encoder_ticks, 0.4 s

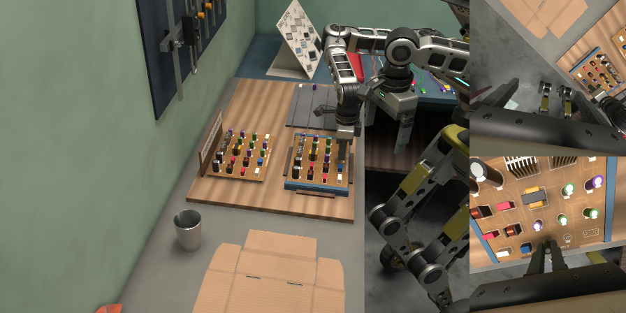R joints 96 27 -100 102 -87 81 -74, 419 -69 69, 0 0 -100, -52 -86 0, 13. L joints 134 27 -119 70 -52 99 -144, 490 191 326, 0 0 -100, 0 -100 0, 110. Torso joints 342. Base. Camera 1054 882 905, -23 -76 -60, -95 32 -3
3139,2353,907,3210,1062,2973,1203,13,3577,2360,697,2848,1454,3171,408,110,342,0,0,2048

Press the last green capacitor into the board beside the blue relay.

3117,2348,894,3202,1042,2956,1203,0,3574,2358,697,2843,1454,3172,405,110,342,0,0,2048
